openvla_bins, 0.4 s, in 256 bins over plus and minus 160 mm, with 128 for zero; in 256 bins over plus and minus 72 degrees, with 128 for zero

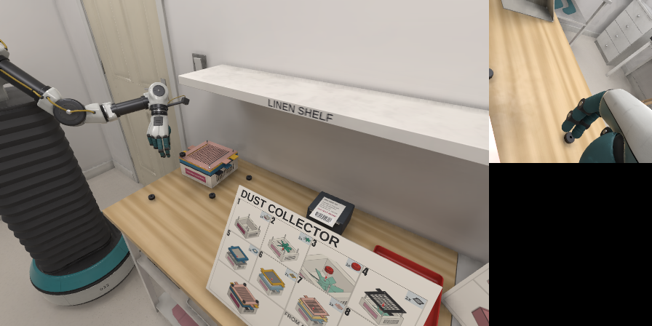R -305 -48 963, 1 84 55, 9 54 -83, 39, tips 15 20 124, 23 74 125, 6 74 125, -10 40 66, -22 39 59. Base. Camera 647, -1 -83 -55

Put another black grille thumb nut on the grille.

95 196 112 128 128 128 104 128 128 128 128 128 128 128 128 128 128 128 128 128 128 128 128 128 128
